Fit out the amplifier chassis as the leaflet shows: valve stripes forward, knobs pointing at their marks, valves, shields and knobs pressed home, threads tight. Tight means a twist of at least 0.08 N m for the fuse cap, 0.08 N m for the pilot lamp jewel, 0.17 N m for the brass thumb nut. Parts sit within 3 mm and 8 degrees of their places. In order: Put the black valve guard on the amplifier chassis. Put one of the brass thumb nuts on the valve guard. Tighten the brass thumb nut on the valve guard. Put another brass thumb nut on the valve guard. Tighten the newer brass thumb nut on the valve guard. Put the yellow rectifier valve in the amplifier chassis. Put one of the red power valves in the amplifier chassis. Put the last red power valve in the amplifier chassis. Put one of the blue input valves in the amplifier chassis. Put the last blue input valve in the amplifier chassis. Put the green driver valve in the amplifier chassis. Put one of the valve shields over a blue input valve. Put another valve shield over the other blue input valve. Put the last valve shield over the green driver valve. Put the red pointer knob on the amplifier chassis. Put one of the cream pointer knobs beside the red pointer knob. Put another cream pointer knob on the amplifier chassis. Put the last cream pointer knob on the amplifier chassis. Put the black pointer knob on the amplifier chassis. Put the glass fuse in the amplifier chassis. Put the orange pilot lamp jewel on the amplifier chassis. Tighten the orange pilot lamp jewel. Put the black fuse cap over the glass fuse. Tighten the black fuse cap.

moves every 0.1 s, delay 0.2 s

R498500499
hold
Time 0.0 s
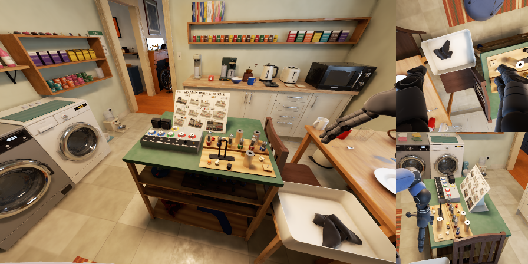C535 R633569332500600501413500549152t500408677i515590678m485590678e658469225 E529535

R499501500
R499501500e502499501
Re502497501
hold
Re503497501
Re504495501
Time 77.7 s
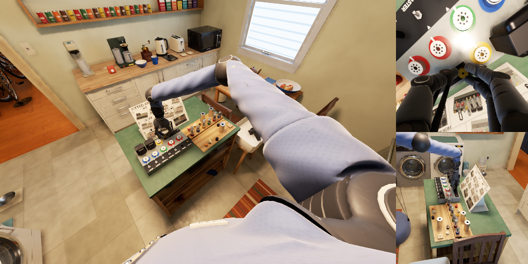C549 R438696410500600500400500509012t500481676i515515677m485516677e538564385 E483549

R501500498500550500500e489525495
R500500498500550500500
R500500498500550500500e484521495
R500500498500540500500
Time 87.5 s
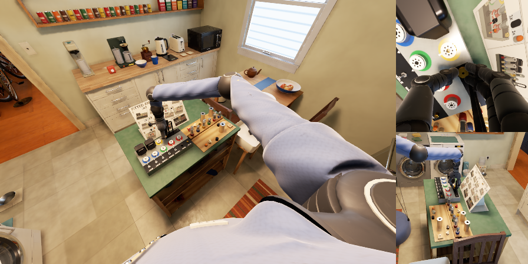C549 R438696410499600500480500598013t500481676i515516677m485517678e542579383 E483549

R502499499500482500500t500497500i500503500m500503500e481494498
R503498499500467500500t500496500i500504500m500504500
R502497499501457500500i500506500m500505500
R503499499500454500500t500497500e479487499
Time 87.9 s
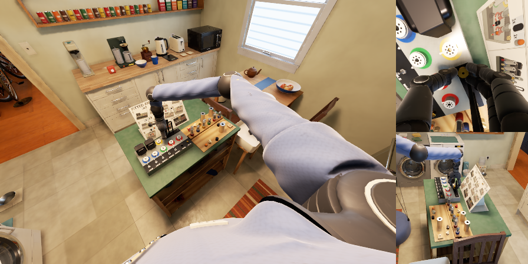C549 R438696410500600500468500595018t500479677i515518678m485519678e542577384 E483549

R503500500500453500500
R502500501500454501500
R501500500500454501500e477486498
R502500500500456500500
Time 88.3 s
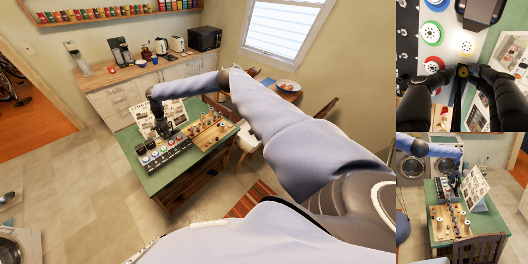C549 R439695410500600500417500556027t500475677i515524678m485524678e540570385 E483549

R501501499500466500500
R502503499500478500500
R502502500500489500500
R502501500
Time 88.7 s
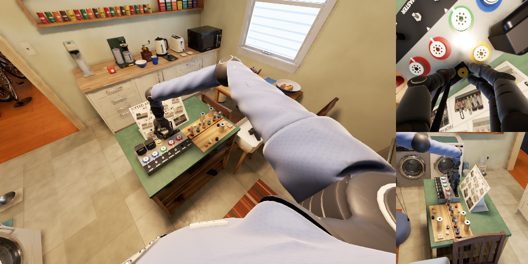C549 R438696410500600500400500499027t500474677i515524678m485524678e538563385 E483549

hold
hold
Rt500505500i500496500m500495500
hold
Rt500505500i500496500m500495500
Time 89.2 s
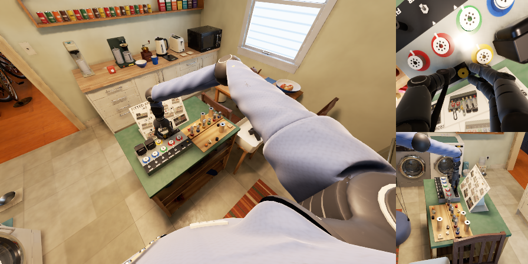C549 R438696410500600500401500489027t500474677i515524678m485524678e537562385 E483549

Rt500505500i500496500m500495500
Rt500501500i500496500m500495500
Ri500496501m500500499
Rt500502499i500501500m500498499
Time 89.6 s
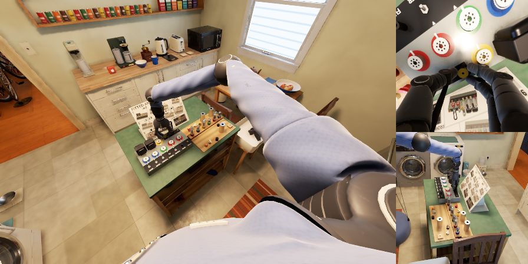C549 R439696410500600500401500490017t500480677i515520678m485519678e537562385 E483549

Rt500508497i500497498m500495498
Rt500513495i500493497m500490497
Rt500510497i500495498m500492498
R501500499500511500500t500510497i500494498m500492498
R501500498500530500500t500510496i500494498m500491497e489517496
R501500498500545500500t500511496i500493498
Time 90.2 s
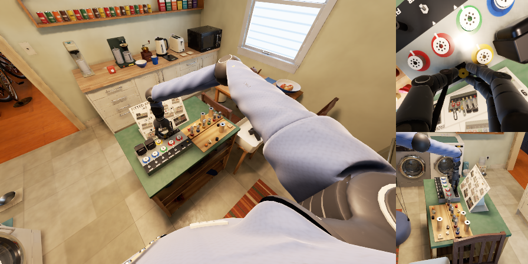C549 R439696410500600500400500491014t500481677i515517677m485518678e537562385 E483549

R501500498500550500500t500513495i500492497m500490496e489525496
R501500498500550500500t500514494i500491497m500489496
R500500498500551500500t500515494e488524495
R500500498500551500500m500489496
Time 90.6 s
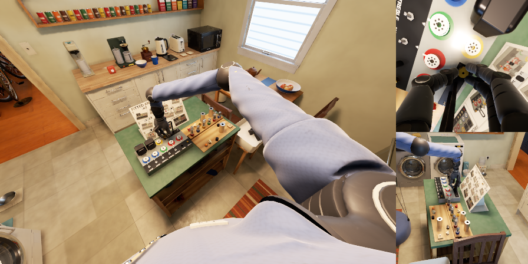C549 R438696410500600500414499552013t500481677i515517677m485517678e540569385 E483549

R500500498500551500500
R500500499500539500500e484516495
R501500499500520500500
hold
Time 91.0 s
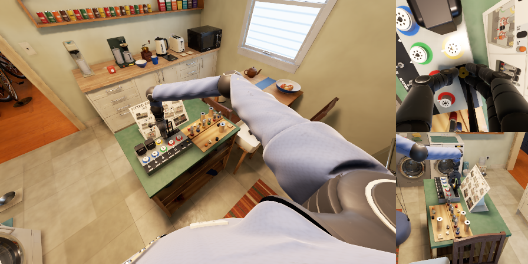C549 R438696410499600500463499593012t500482676i515517677m485517678e542577384 E483549

hold
Rt500509497i500494498m500492498
Rt500505498i500497499m500496499
R501500499500499500500t500501500i500499500m500499500
Rt500499500i500501500m500501500
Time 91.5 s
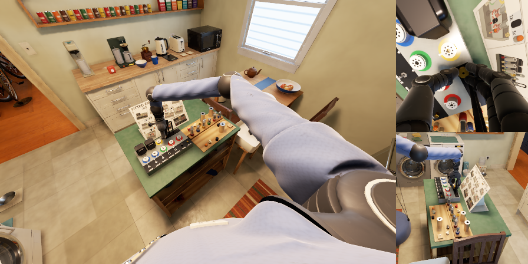C549 R438696410500600501480499598013t500482677i515517678m485517678e542578383 E483549

R501500499500498500500t500498500i500503500m500503500
R502500499500489500500t500497499i500504499m500504499
R502498499500473500500t500495500i500506500m500505500
R502498500500461500500m500505500
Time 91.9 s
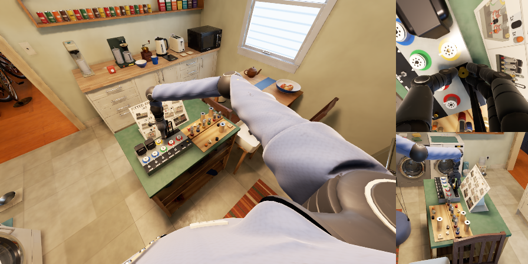C549 R438696410500600501478499598017t500480677i515519678m485519678e542578383 E483549

R503499500500456500500t500497500i500503501m500503500e479485499
R503500499500454501500m500501500
R502499500500454501500
R502501500500454500500
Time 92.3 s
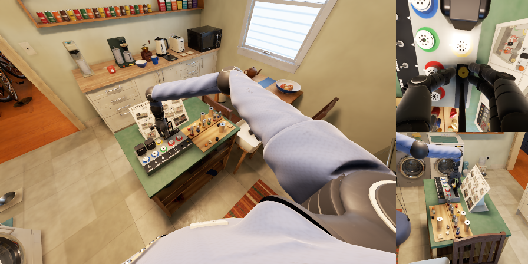C549 R438696410500600500428500570027t500475677i515524678m485524678e541573384 E483549

R502500500500454500500e474487498
R502501500500460500500
R502502500500471500500
R502503499500484500500
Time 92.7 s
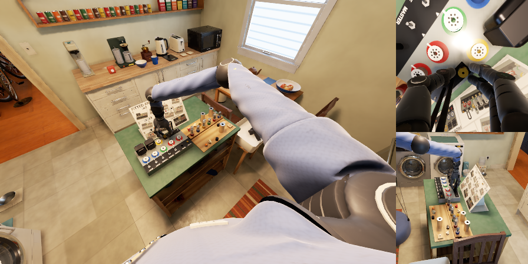C549 R439695410500600500401500510028t500474677i515524678m485524678e539565385 E483549

hold
hold
hold
Rt500505500i500494500m500495500
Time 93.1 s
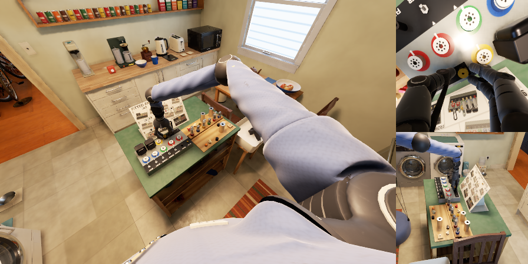C549 R439696410500600500401500490028t500474677i515524678m485524678e537562385 E483549

hold
Rt500505500i500494500m500495500
Rt500505500i500494500m500495500
Rt500505500i500494500m500495500
Rt500499500i500498500m500500499
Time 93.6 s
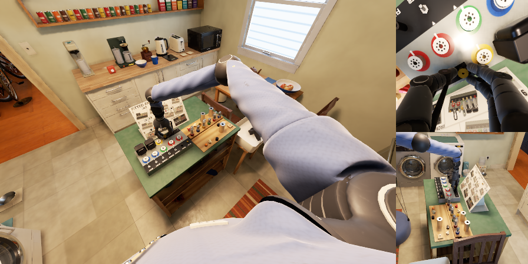C549 R439696410500600500401500490018t500479677i515519678m485520678e537562385 E483549

Rt500505498i500496498m500496498
Rt500511495i500492496m500492497
Rt500515494i500489495m500489496
hold
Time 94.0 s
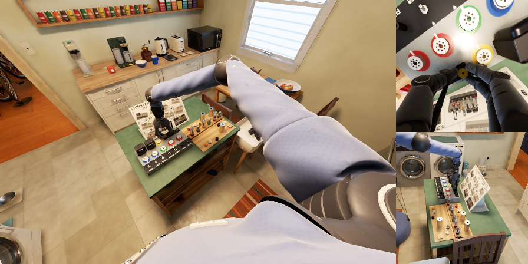C549 R439696410500600500401500490014t500481677i515516678m485518678e537562385 E483549

R501500499500510500500i500489496
R501499498500530500500e488516496
R501499498500545500500m500491497
R501500498500550500500
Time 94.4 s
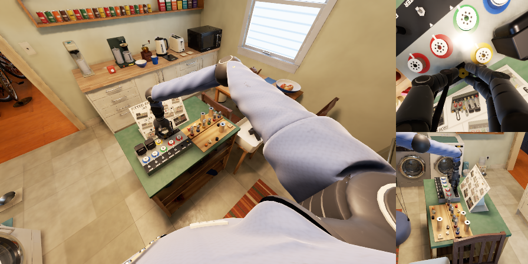C549 R439696410500600500400500501011t500482676i515515678m485516677e538563385 E483549

R501500498500550500500e490525495
R500500498500550500500
R500500498500551500500e486521495
R500499498500551500500
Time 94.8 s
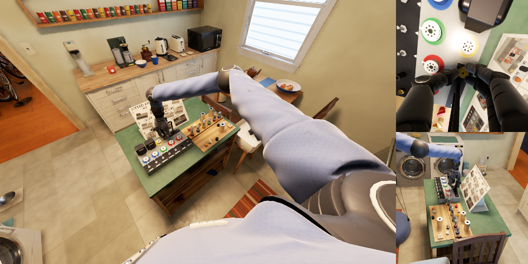C549 R438696410499600500425499567011t500482676i515515678m485516677e541572384 E483549

R501500499500539500500
R501500499500519500500
hold
hold
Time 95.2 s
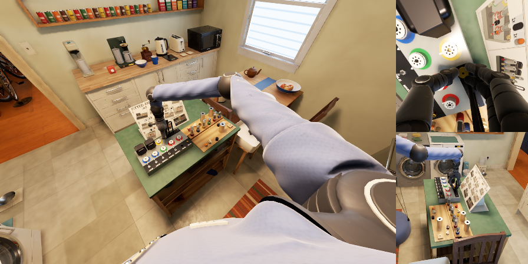C549 R438696410499600500478499598011t500482676i515515678m485516677e542579383 E483549

R501499499500500500500
hold
Rt500507497i500495498m500496498
R502500499500499500500t500501500i500500501m500499500
Rt500499500i500502500m500501500
R502500499500499500500t500497500i500503500m500503500
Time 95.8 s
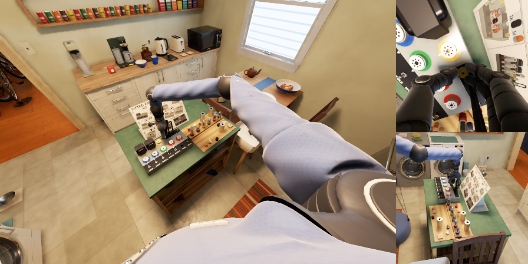C549 R438696410500600500480499598012t500482676i515516678m485517677e542579383 E483549

R502499499500489500500t500497499i500503499m500504499
R502498499500473500500t500494500i500507500m500506500e480490499
R502497500500461500500t500496500
R502498501500456501500i500504500
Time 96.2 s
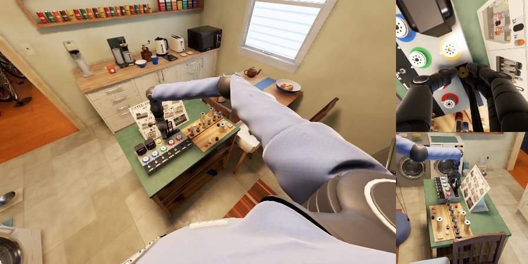C549 R438696410500600500468500595019t500478676i515519678m485520677e542578383 E483549

R502500500500454500500
R502500500500453500500e477486498
R502500500500454500500
R502500500500454501500t500499500
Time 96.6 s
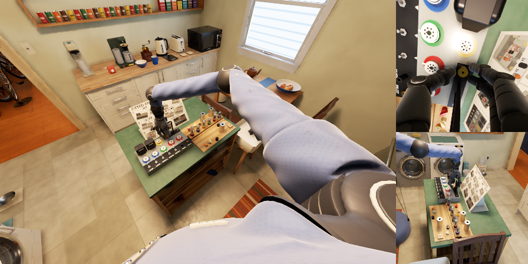C549 R438695410500600500417500556026t500475676i515524678m485524678e541572384 E483549

R502501499500460501500e477490498
R502502500500472500500
R501502500500484500500
R502502499
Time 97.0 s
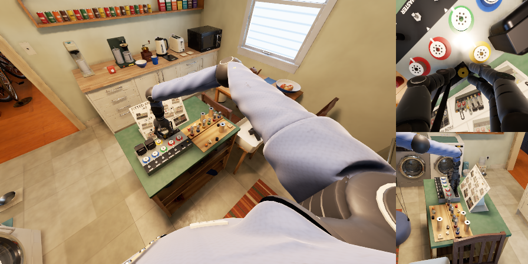C549 R438696410499600500400499499027t500474676i515524678m485524678e539564385 E483549

hold
hold
Rt500504500i500495500m500496500
hold
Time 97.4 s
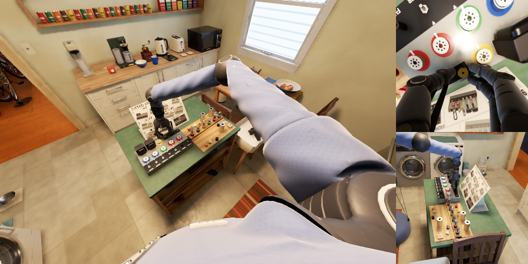C549 R439696411500600500401500490027t500474676i515524678m485524678e537563385 E483549

Rt500504500i500495500
Rt500504500i500495500m500496500
Rt500504501i500495500m500496501
Rt500504501i500495500
